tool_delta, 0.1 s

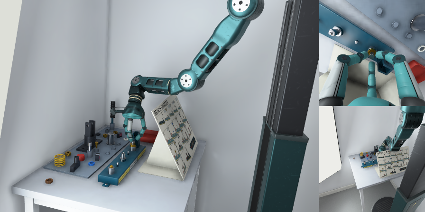R -84 471 1225, 2 100 -4, 24 4 97, 23, tips 0 -19 152, 17 10 152, -17 10 152. Base. Camera 563, 2 25 97, 100 -8 0

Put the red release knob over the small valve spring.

R500500484500500500501t500499500i500500500m500500500 B500500500
